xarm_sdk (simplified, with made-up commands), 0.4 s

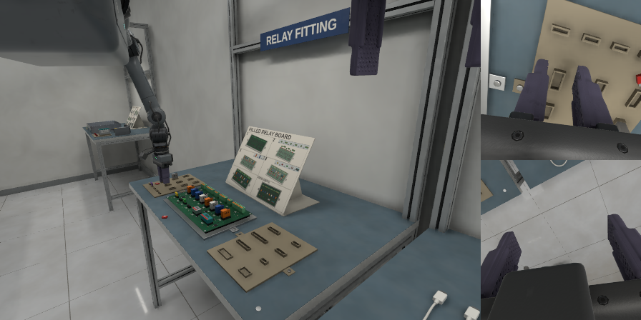R 329 -359 462, 0 0 -100, 0 -100 0, 94. L 140 609 55, 0 0 -100, -36 93 0, 28. Base. Camera 115 -525 443, 31 91 -28, 94 -34 -4
right.set_servo_cartesian([329.4, -359.4, 462.1, -179.9, 0.0, 0.0])
right.set_gripper_position(850)
left.set_servo_cartesian([139.8, 608.7, 55.4, 179.9, -0.2, -158.8])
left.set_gripper_position(252)
base.move(0.0, 0.0, 0.0)

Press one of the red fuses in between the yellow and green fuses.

right.set_servo_cartesian([329.3, -359.6, 462.0, -180.0, 0.0, 0.0])
left.set_servo_cartesian([110.9, 705.1, 40.2, 180.0, 0.2, -134.2])
base.move(0.1, -0.1, 0.0)
